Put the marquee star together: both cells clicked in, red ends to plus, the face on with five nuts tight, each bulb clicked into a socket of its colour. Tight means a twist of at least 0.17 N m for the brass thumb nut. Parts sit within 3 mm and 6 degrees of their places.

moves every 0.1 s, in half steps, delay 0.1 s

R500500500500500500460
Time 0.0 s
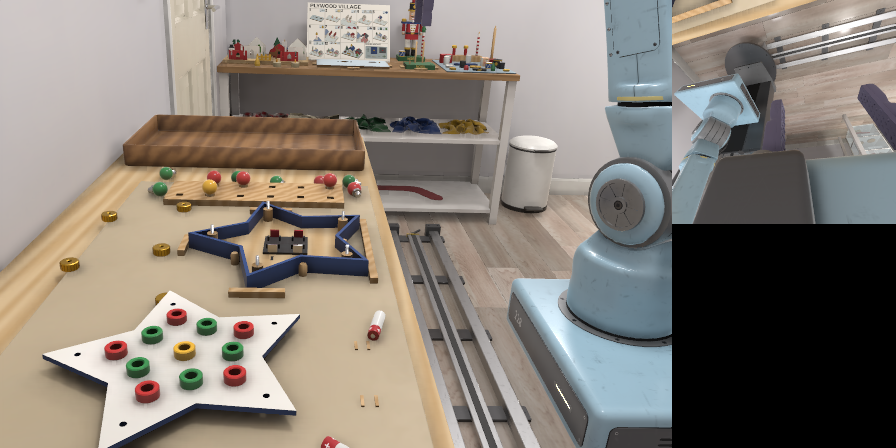C522 R538520527499600500496500600072e588466463

R498500491500498500460
R497500479500494500460
R493500453500486500464
R489500425500476500500
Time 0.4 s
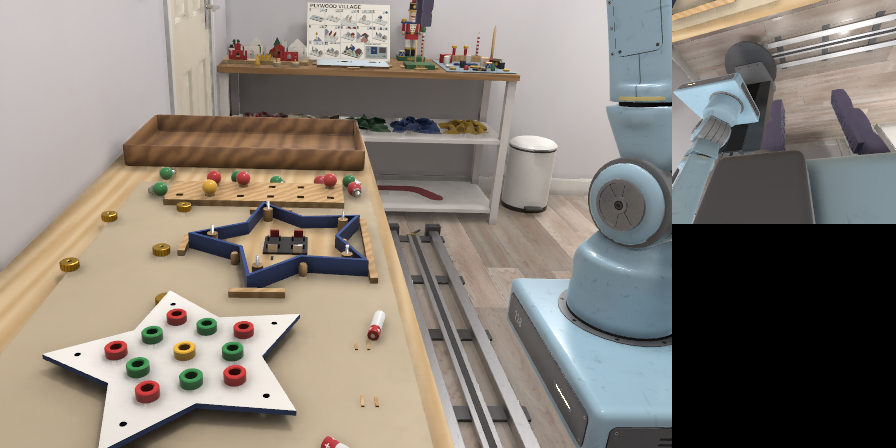C522 R537520524500600500493500600040e588466461

R485498402500470500500
R483498391500466500500
R482500387500464500500
R483500383498464500500
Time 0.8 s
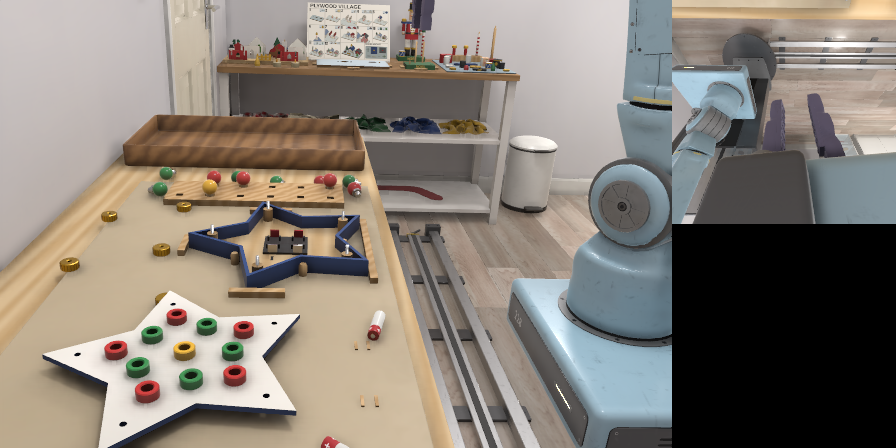C522 R534520502499600500470500595024e594463450

R483500383498464500500
R484500389500466500500
R482498389500464500500
R480498386498464500500
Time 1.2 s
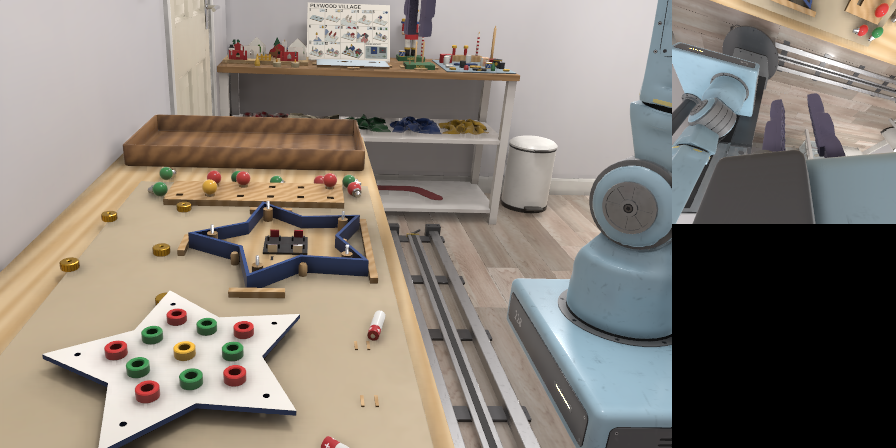C522 R530520477500600500445500584024e601463439

R480500386498464500500
R482500387500464500500
R482500387500464500500
R482500389498466500500
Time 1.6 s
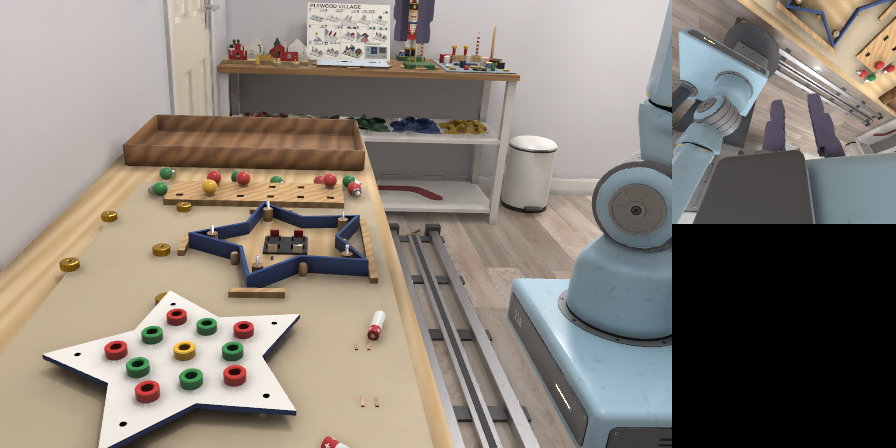C522 R526520452500600500424500565024e605463434

R481502391498466500500
R480504386498464501500
R481518392498466501500
R483540401500468500500
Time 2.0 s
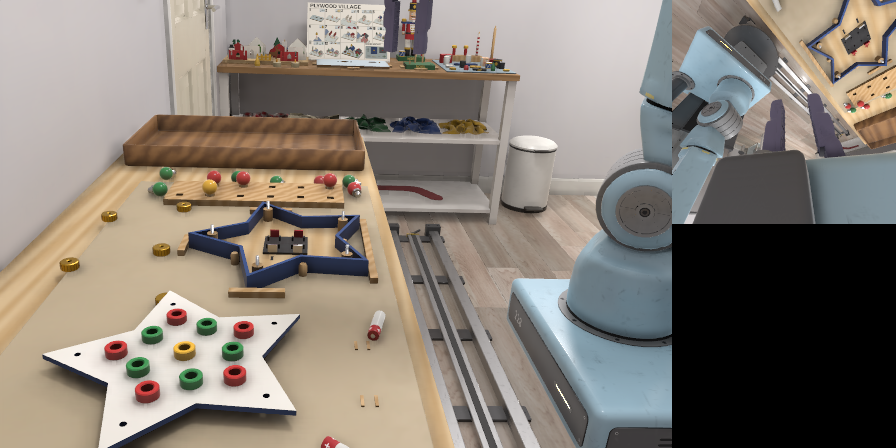C522 R522520427500600499410500543024e604463434

R484570420500474500500
R489596444500482500500
R495612470
R498618489498498500500
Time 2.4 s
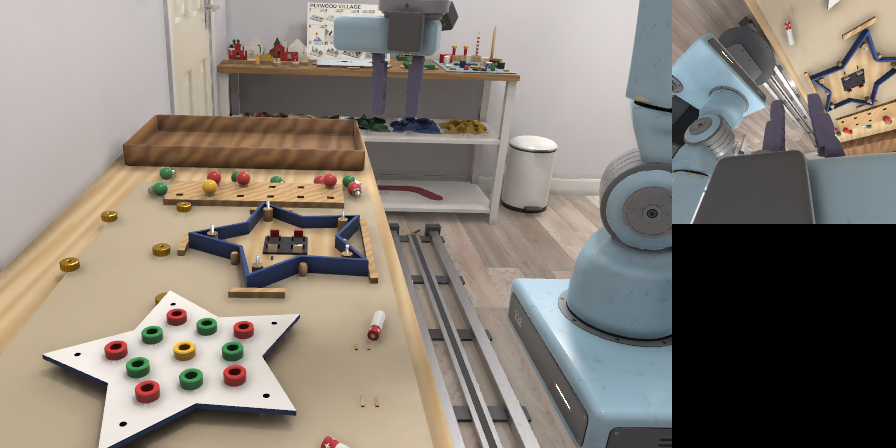C522 R519537412501600500404501527024e594463437

R500616500e441510525
R500618502e429514530
R501618504
R501616502
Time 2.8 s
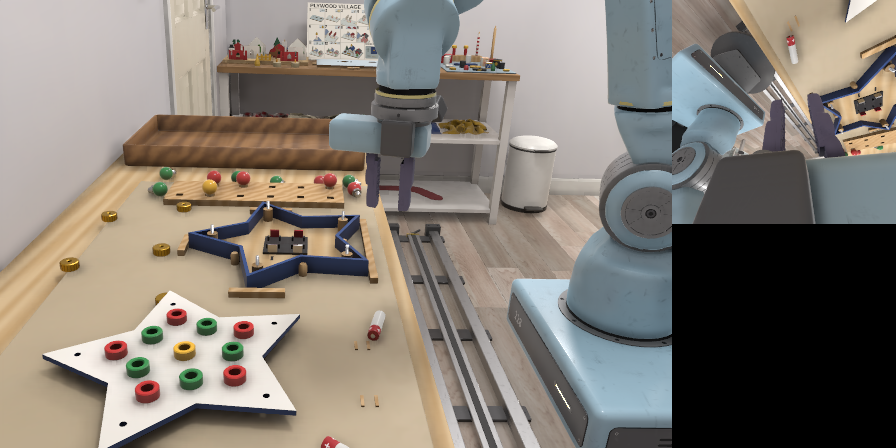C522 R519563411501600499404501527024e580465442

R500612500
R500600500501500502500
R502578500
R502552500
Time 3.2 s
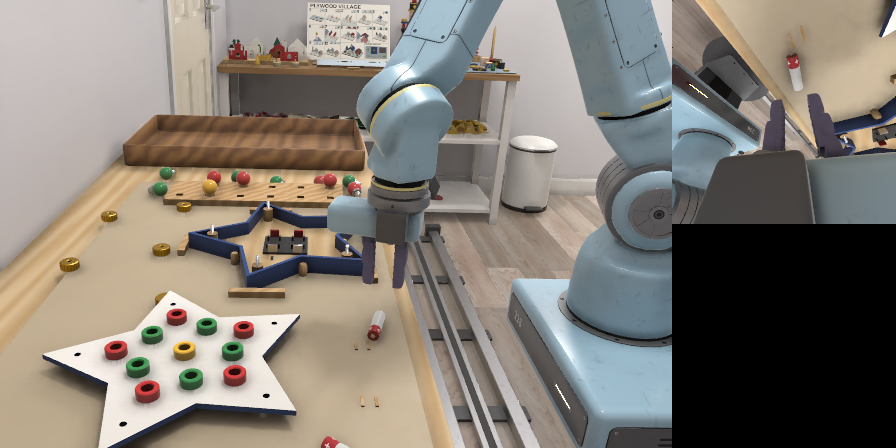C522 R519587411501600500404501527024e561472444

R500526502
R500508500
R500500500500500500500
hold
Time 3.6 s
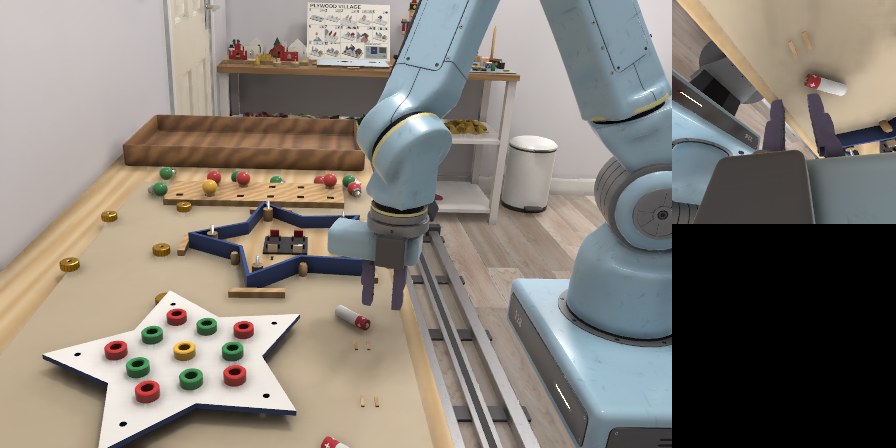C522 R519592411500600500404500527024e556475442

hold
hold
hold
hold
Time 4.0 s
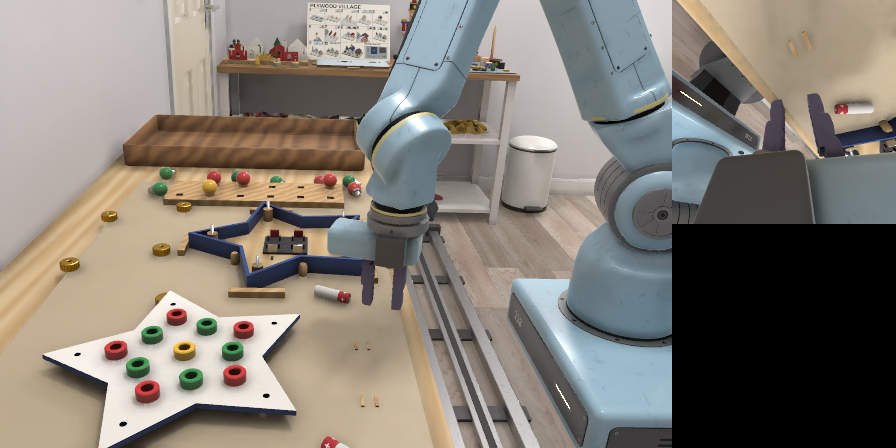C522 R519592411500600500404500527024e555475442

R496500501500514500500
R491500502500530500500
R483500504500556500500
R476500506500578500500
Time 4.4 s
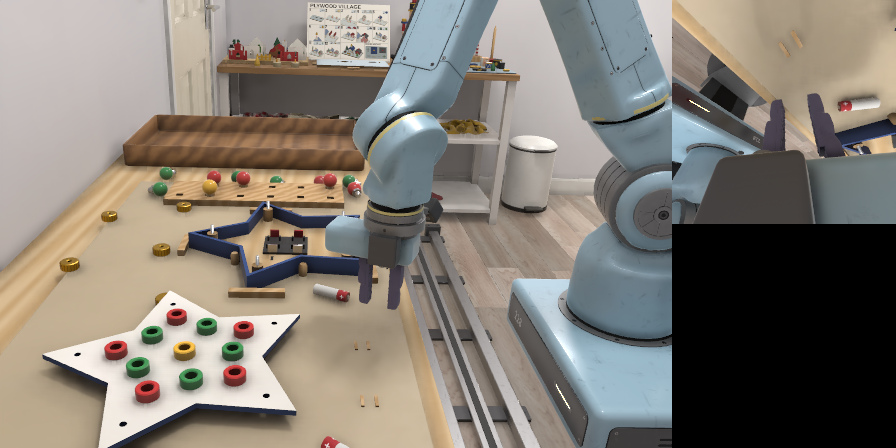C522 R518592412500600500409501542024e555475442

R469500509500596500500
R467502510500606500500
R464502512500606500500
R464500514502606499500
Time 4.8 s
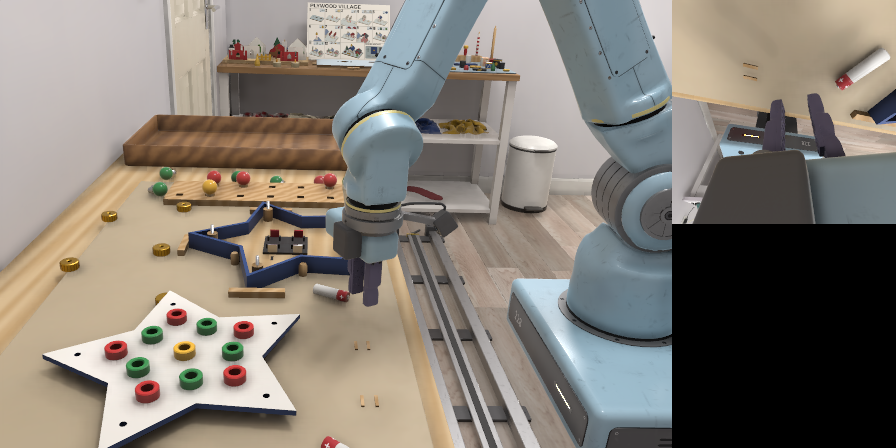C522 R511592414500600499461501592024e554475438

R465500516502602499500
R470500515500590500500
R476500513500566500500e491504496
R486500509500542500500
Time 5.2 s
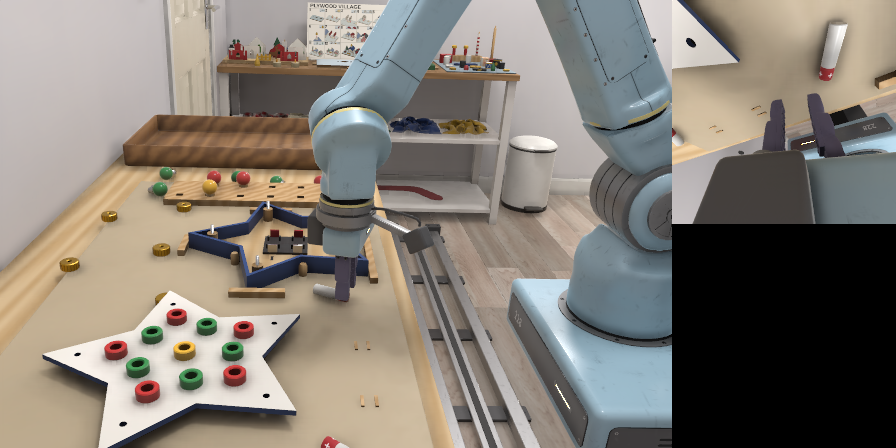C522 R504592417500600499531501595024e552477433

R493500504500520500500
hold
hold
hold
R498500508
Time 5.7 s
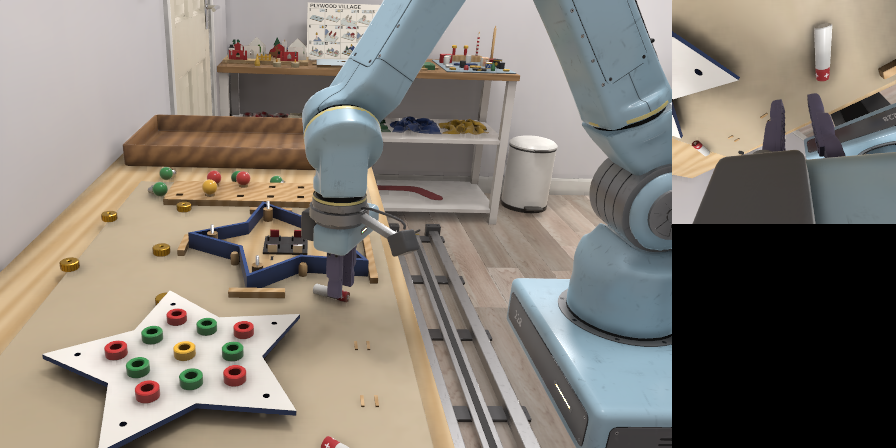C522 R503592418500600499543501590024e551477433

R495500519
R491500537
R489500545501500502500
R489500538501502502500
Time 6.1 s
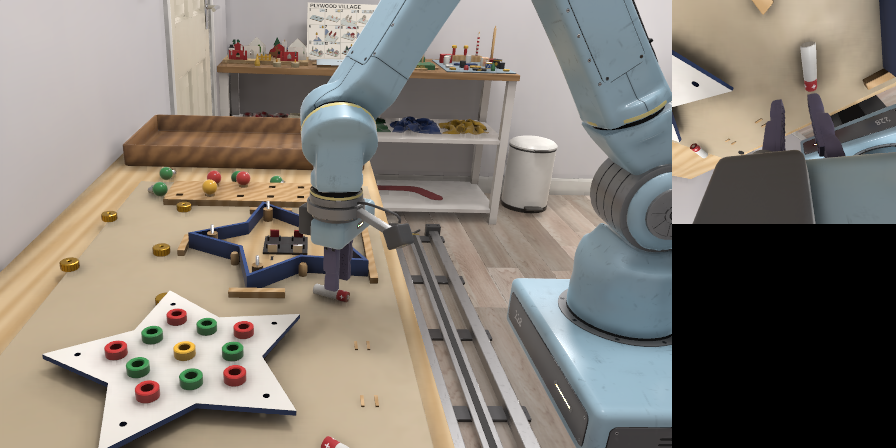C522 R501592424500600499543501590024e551477435

R492500525
hold
R499500504
hold
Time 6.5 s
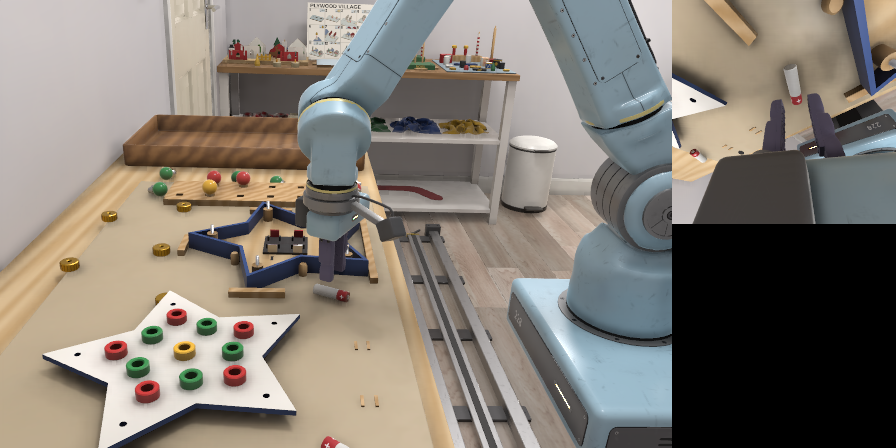C522 R500592428499600500544501590024e551477438

hold
R500506500
R500512498
R500522498
R502530500
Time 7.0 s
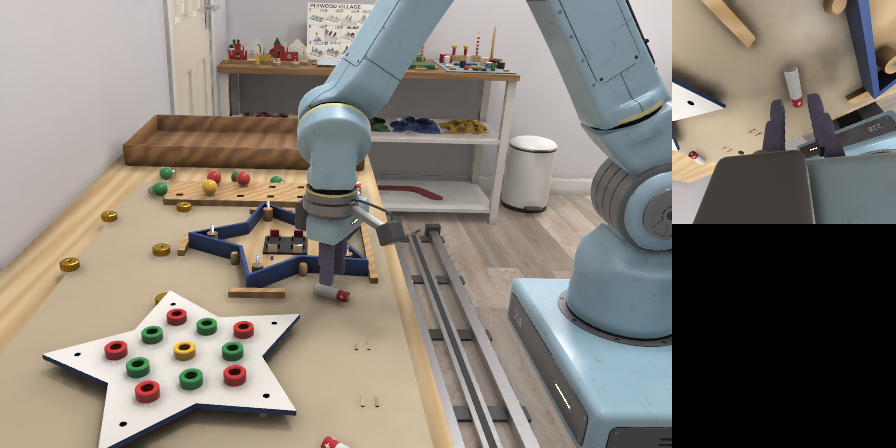C522 R500594428499600500544500590024e550478438

R500530502500498500500
R501524502
R503514505
R502506507500500500476
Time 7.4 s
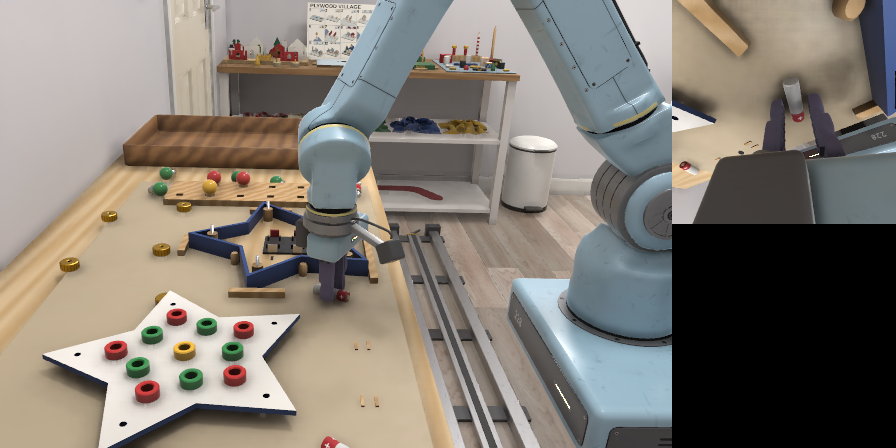C522 R500599429499600500543500590024e545481438

R501502506
hold
hold
hold
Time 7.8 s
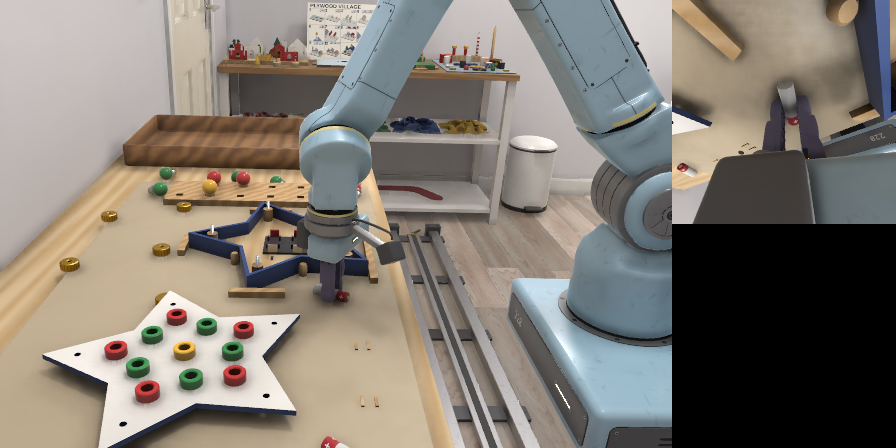C522 R500600430499600500543500590013e545481438

hold
hold
hold
R502486500
R500472500500498500500
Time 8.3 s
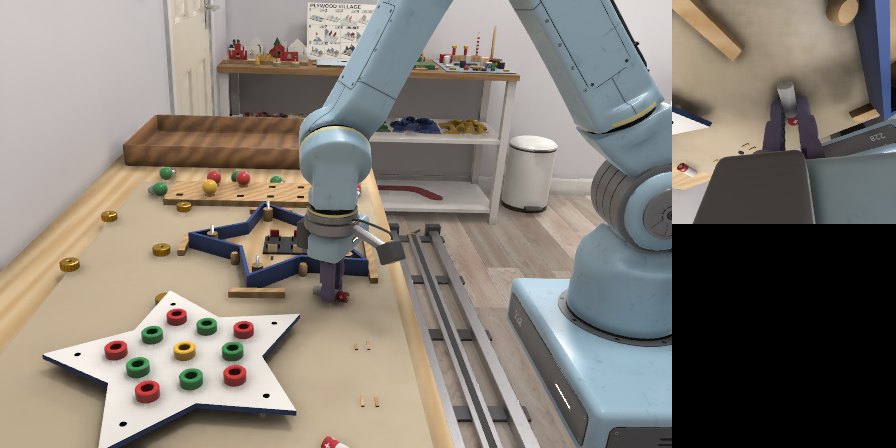C522 R500600430499600500543500590012e545481438

R498456508500486500500
R493448519500470500500
R490460535500446500500
R486482548500424500500
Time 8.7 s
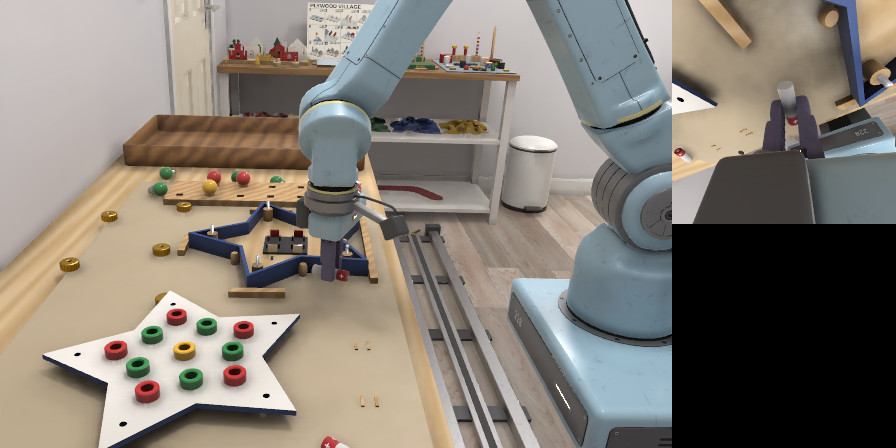C522 R500591431499600500532500595012e551477441

R482496557500412500500
R483498562500404500500
R483500564500402500500
R483502564500404500500
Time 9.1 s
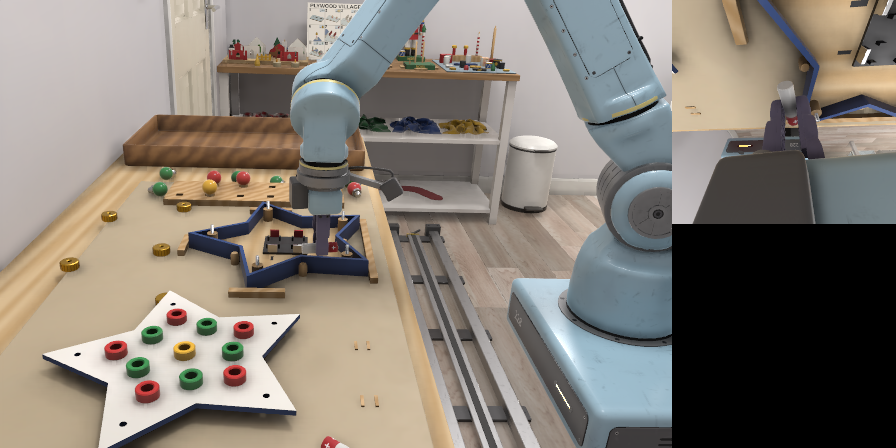C522 R497589443500600500470500595012e551478452

R481504561500406500500
R481506563500404500500
R481510563500404500500
R482518559500412502500
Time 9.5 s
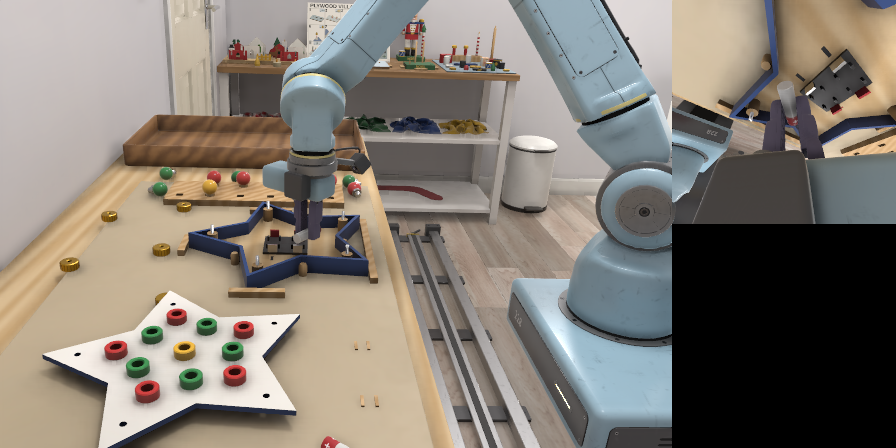C522 R493589457500600500414500551012e550482466

R484516548500430502500e497526557
R490508533500454500500
R496500516500476500500
R499500504
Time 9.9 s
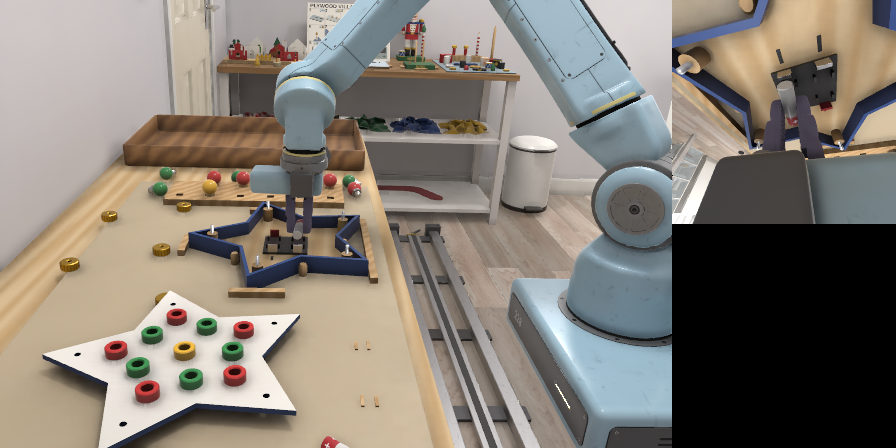C522 R489592468500600500400500501012e549487477

hold
R500500500500500500500
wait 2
R500502500
R500504500
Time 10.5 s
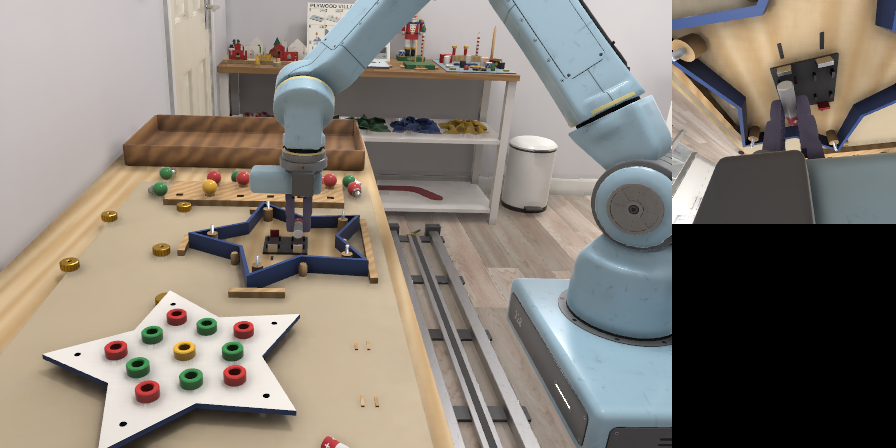C522 R489592468500600500400500497012e549487478

R500508500
R500512502
R500514502
R500514500
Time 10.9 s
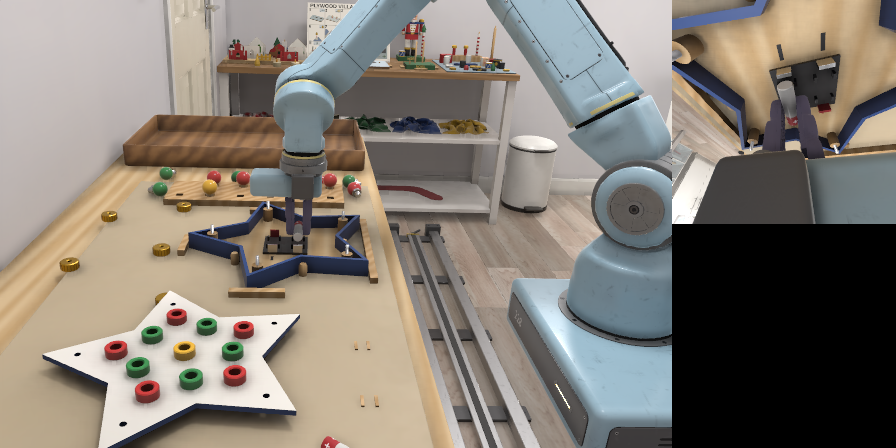C522 R489594469500600500400500497012e548488478

R500514498
R500516500
R500518500
R500520500
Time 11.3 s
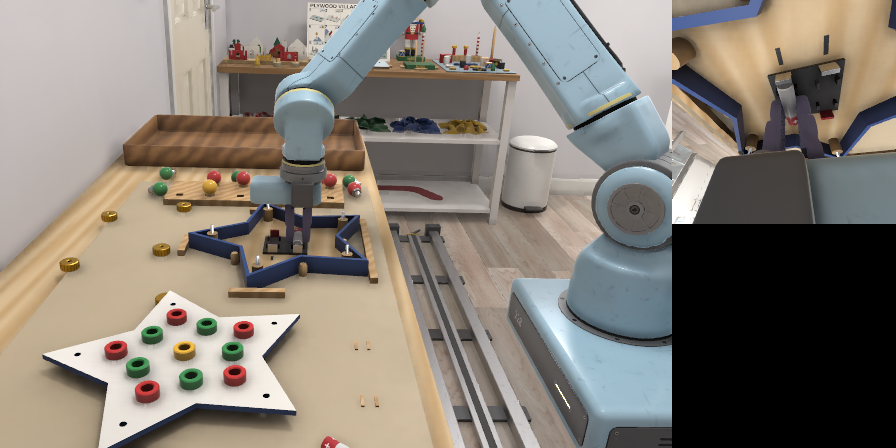C522 R489597469499600500400499497012e547489478

R500518500
R500518500
hold
R500520500500500498500
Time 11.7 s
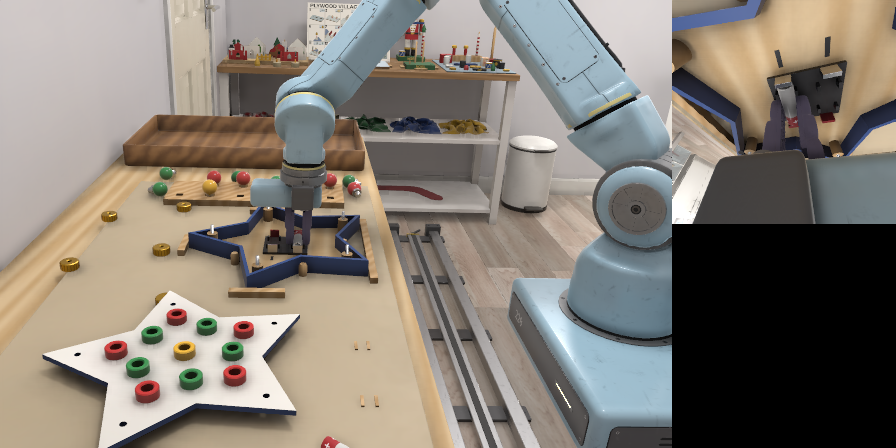C522 R489598469499600500400499497012e546490479

hold
hold
R500510500
R500502500500500498510
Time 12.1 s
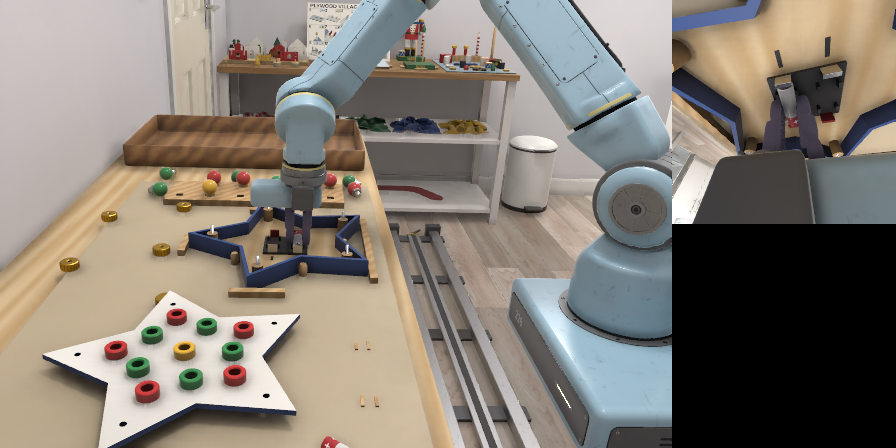C522 R489598469499600500400499497012e546490478

R500500500500500498507
hold
hold
R500498500
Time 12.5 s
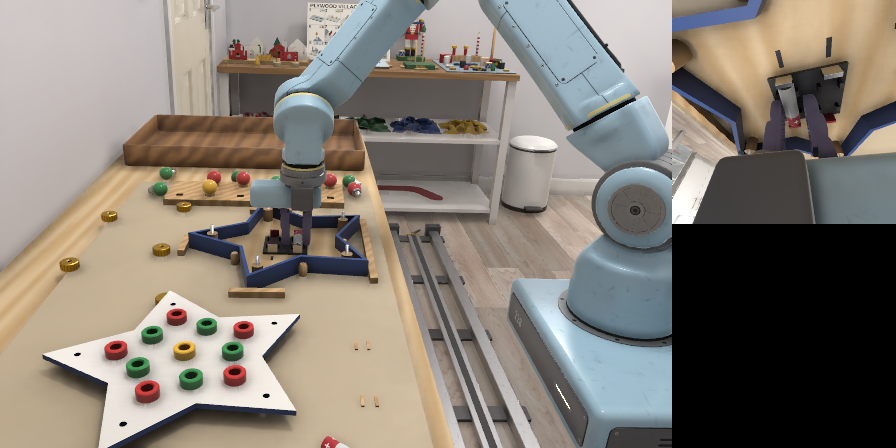C522 R489598469500600500400500497020e546490478

R502490500
R506480499
R506458499
R503442497500498500500
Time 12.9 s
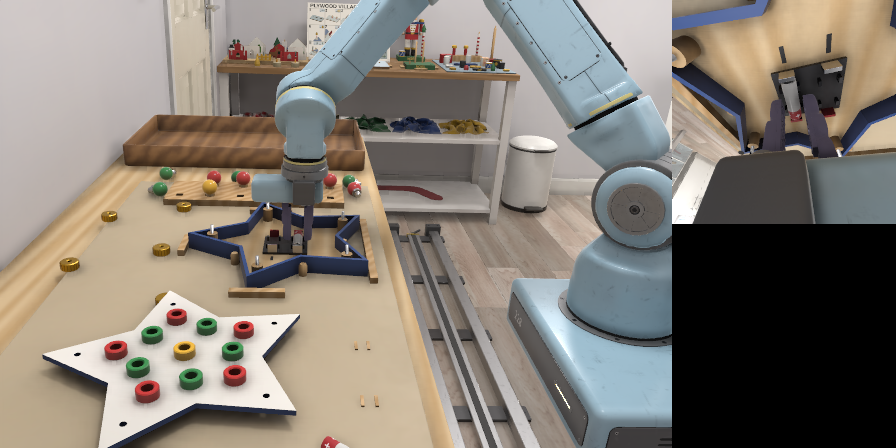C522 R490594469500600500400500497020e548488478

R503450480500496500500
R506470458500492500504
R512486427500484500500
R517496403500478500500
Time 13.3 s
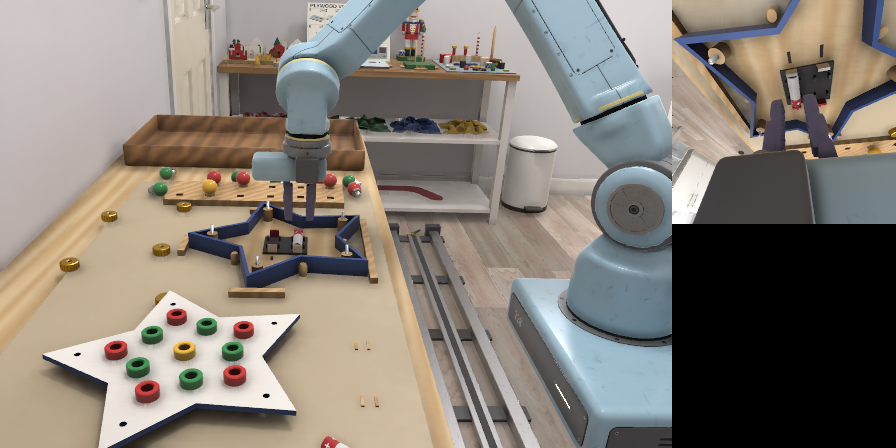C522 R491585462499600501400499492022e553483474

R518500391498474500500
R520502383498472500500
R520500383500474500500
R519500379500472500500
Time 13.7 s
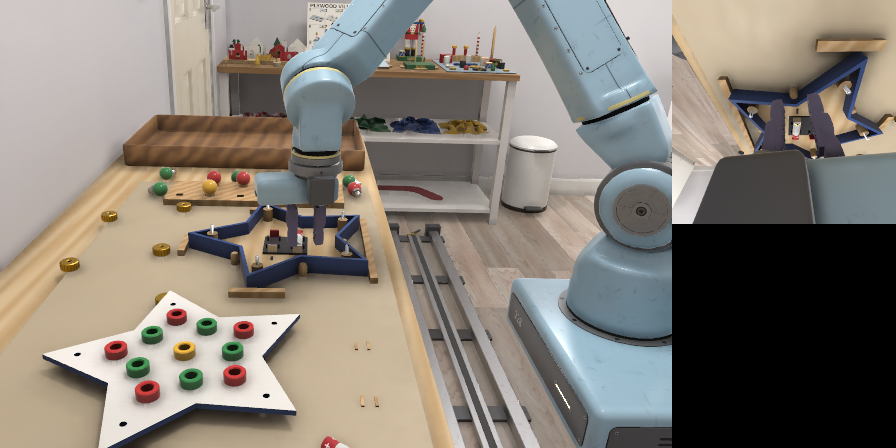C522 R495585438500600500404500472024e551481465

R518500385500472500500
R520500381500472500500e476508455
R520500383500474500500e474510455
R518500381498474500500
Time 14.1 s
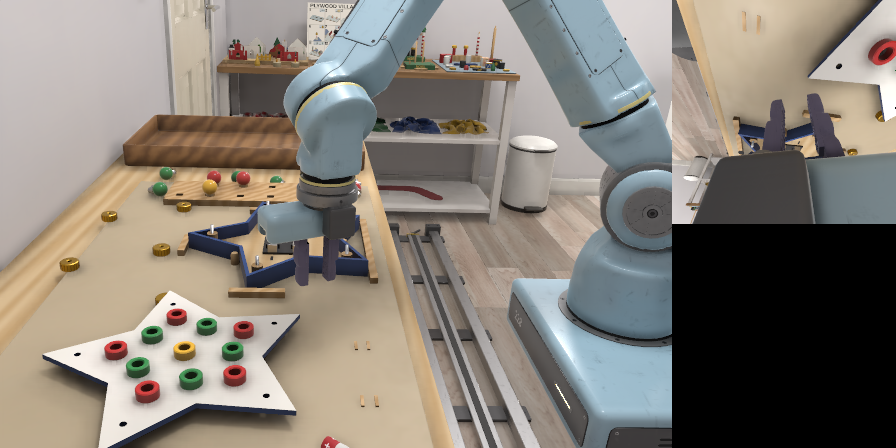C522 R500585412499600500412500453024e547481454

R519500379498474500500
R520502381500472500500
R518504383500474500500
R518508381500474500500
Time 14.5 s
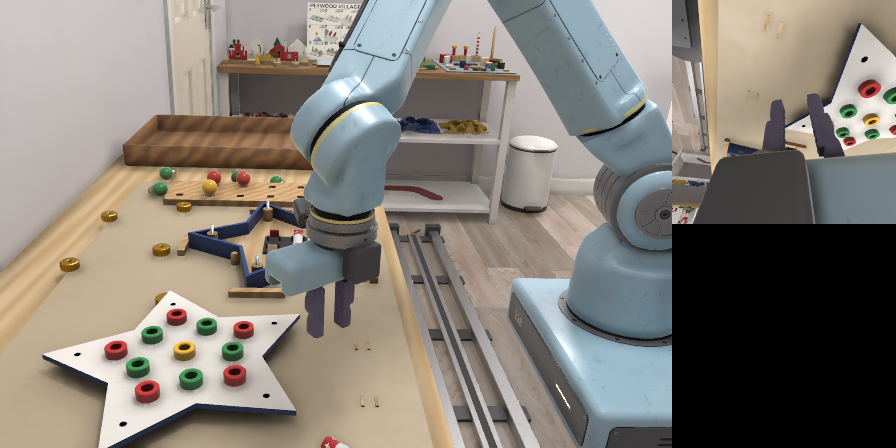C522 R504585386500600500423500436024e541484441

R517524389500474500500
R515538403500478500500
R510530432498484500500
R508514457498490500500
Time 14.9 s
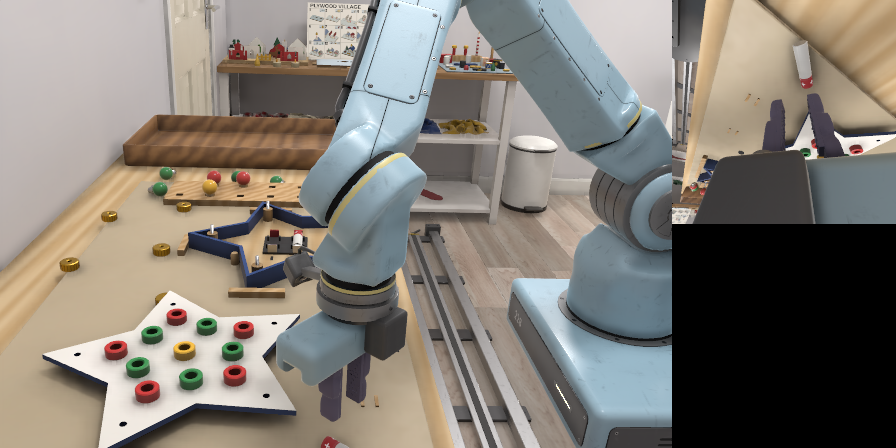C522 R507591363500600500436500423024e534491425

R503504480
hold
hold
hold
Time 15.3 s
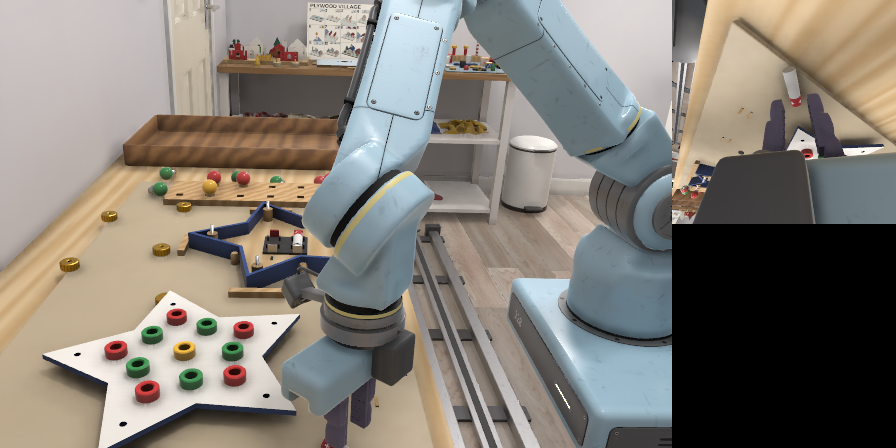C522 R508592359500600500438500422024e532494421

R500504500
R500512502
R500522502500498500500
R500528502
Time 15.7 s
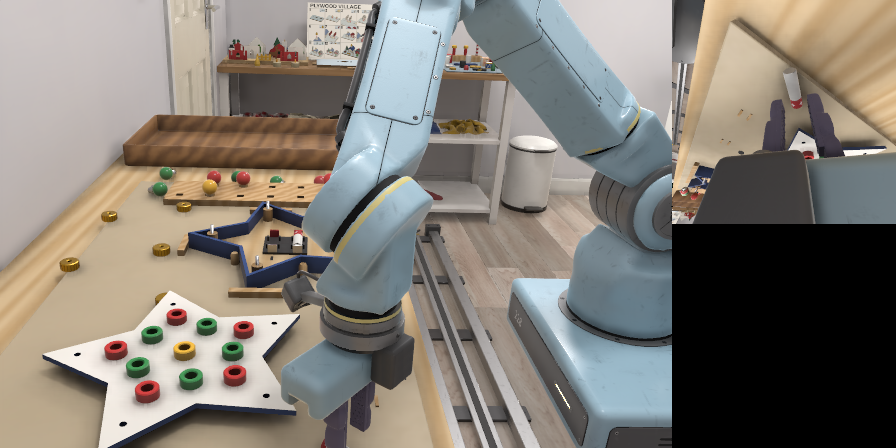C522 R508594360500600500438500422024e532494421

R500528502
R500524500
R497516497
R493508494500500500476
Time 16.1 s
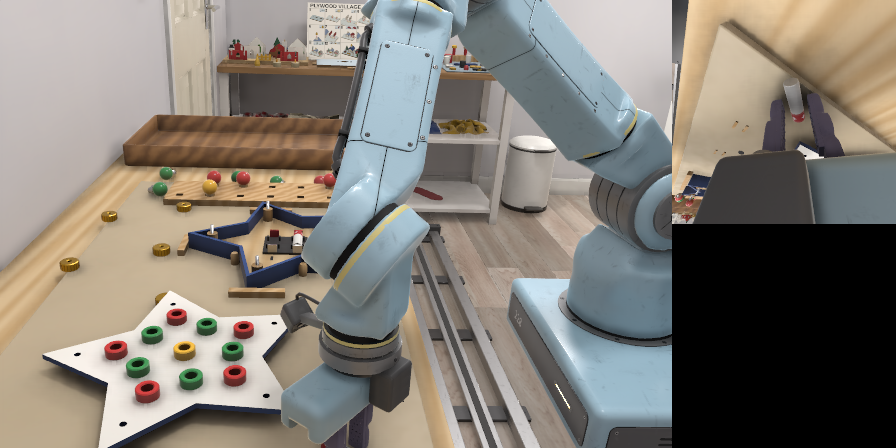C522 R508599360500600500439500421024e530497419

hold
hold
hold
hold
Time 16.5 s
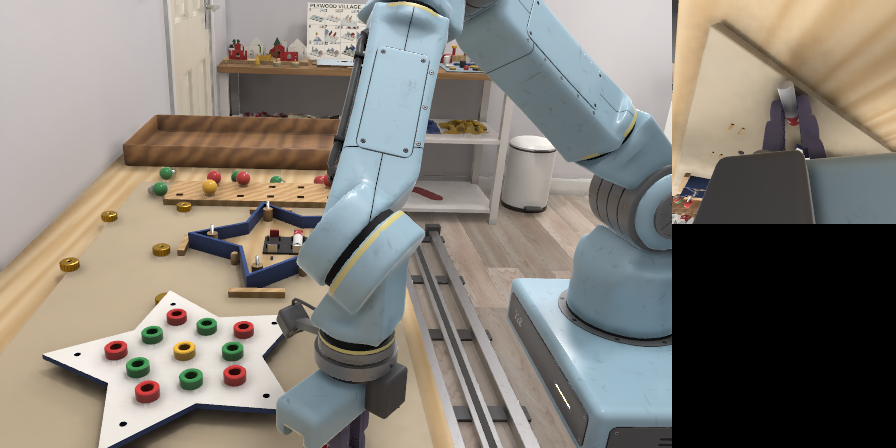C522 R507600359500600500439500421013e529498419

hold
hold
hold
R500484500
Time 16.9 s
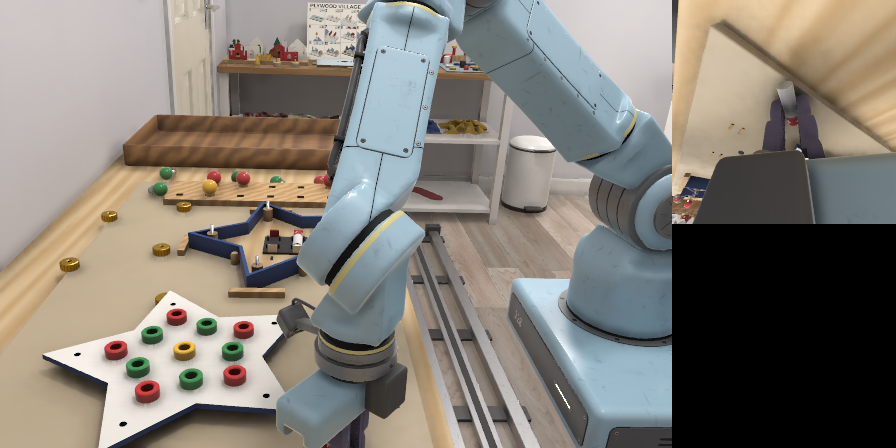C522 R507600359500600500439500421012e529498419

R500468502
R496454517500504500500
R491450539500508500500
R483462570500516500500
